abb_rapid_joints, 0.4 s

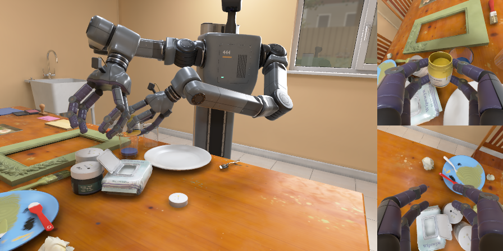R joints 49 97 -47 103 -110 65 -53, 617 -576 974, 49 -30 -82, -42 -90 8, 56, tips 22 -38 176, 22 38 176, -22 38 176, -22 -38 176. L joints 50 -15 -68 72 -109 63 -159, 356 -477 904, -24 -71 -66, -73 58 -37, 42, tips 23 31 175, 22 -31 175, -22 -31 175, -22 32 175. Torso joints 571. Camera 1257 -475 1147, -94 22 -26, 22 98 4
T_ROB_R: MoveAbsJ [49.0,96.7,-47.2,103.2,-109.5,64.5,-52.6], vmax, fine, tool0;
T_ROB_R: g_MoveTo 56.5;
T_ROB_R: Set_thumb [22.2,-37.7,175.8];
T_ROB_R: Set_index [22.1,38.0,175.9];
T_ROB_R: Set_middle [-22.1,37.5,175.7];
T_ROB_R: Set_ring [-22.1,-37.6,176.1];
T_ROB_L: MoveAbsJ [50.2,-14.6,-68.2,71.8,-108.7,63.1,-158.8], vmax, fine, tool0;
T_ROB_L: g_MoveTo 42.5;
T_ROB_L: Set_thumb [22.7,30.9,174.8];
T_ROB_L: Set_index [22.1,-30.8,174.8];
T_ROB_L: Set_middle [-22.1,-31.5,175.1];
T_ROB_L: Set_ring [-22.1,31.9,175.3];
Set_torso [571.0];

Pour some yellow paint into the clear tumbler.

T_ROB_R: MoveAbsJ [49.1,104.3,-48.6,105.2,-114.9,57.5,-39.2], vmax, fine, tool0;
T_ROB_R: Set_thumb [22.0,-38.0,175.7];
T_ROB_R: Set_index [22.1,38.4,175.9];
T_ROB_R: Set_middle [-22.1,37.8,175.6];
T_ROB_R: Set_ring [-22.1,-37.5,176.1];
T_ROB_L: MoveAbsJ [53.2,-14.6,-70.5,74.3,-113.3,62.7,-156.1], vmax, fine, tool0;
T_ROB_L: g_MoveTo 27.7;
T_ROB_L: Set_thumb [22.1,6.2,165.4];
T_ROB_L: Set_index [22.1,7.0,158.9];
T_ROB_L: Set_middle [-22.1,7.4,159.1];
T_ROB_L: Set_ring [-22.1,-7.2,159.2];
